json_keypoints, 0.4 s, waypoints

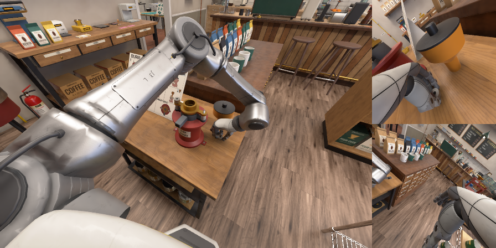R 406 -389 444, 0 0 -100, 100 0 0, 104, tips 9 -10 133, 25 112 135, 7 113 135, -11 113 131. L 591 56 18, 0 0 -100, -24 -97 0, 17, tips 16 -33 134, 26 -67 135, 7 -67 135, -11 -46 61. Base. Head 25 45. Camera 128 31 547, 64 30 -71, 42 -91 0
{"right": {"points": [406.4, -389.3, 563.7, 344.3, -389.1, 443.8, 468.0, -389.0, 443.5], "thumb": [8.8, -10.0, 133.1], "index": [24.9, 112.2, 134.9], "middle": [6.5, 112.7, 135.3], "ring": [-11.4, 113.1, 131.4]}, "left": {"points": [590.8, 55.9, 138.5, 586.2, 37.7, 18.5, 595.0, 73.9, 18.4], "thumb": [15.7, -33.3, 134.1], "index": [26.5, -66.5, 135.0], "middle": [6.9, -67.2, 135.3], "ring": [-10.8, -46.2, 60.5]}, "base": [0.0, 0.0, 0.000], "head": [0.433, 0.791]}

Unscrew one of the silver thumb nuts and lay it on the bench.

{"right": {"points": [406.3, -389.3, 563.7, 344.3, -389.2, 443.8, 468.0, -389.1, 443.6]}, "left": {"points": [590.5, 55.5, 138.5, 584.9, 33.3, 18.5, 595.7, 77.6, 18.5], "thumb": [14.4, -28.5, 134.2], "index": [26.6, -72.2, 135.2], "middle": [6.8, -72.7, 135.5], "ring": [-10.7, -45.4, 61.0]}, "base": [0.0, 0.2, 0.000]}
